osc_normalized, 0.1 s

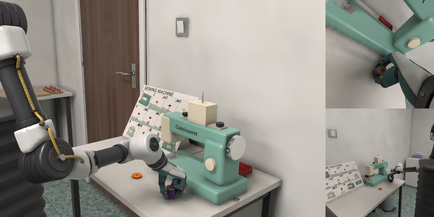R 411 -421 20, 0 1 -100, 86 -51 0, 22, tips 15 26 124, 24 63 126, 6 63 125, -10 43 56, -22 42 51. Base. Camera -429 -879 559, 84 49 -24, 51 -86 1

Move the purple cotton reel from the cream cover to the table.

[0.000, 0.000, 0.000, 0.000, 0.000, 0.000, 0.87, 0.000, 0.000, 0.000, 0.000, 0.000, 0.000, 0.000, 0.000, 0.000, 0.000, 0.000, 0.000, 0.000, 0.000, 0.000, 0.000, 0.000, 0.000]
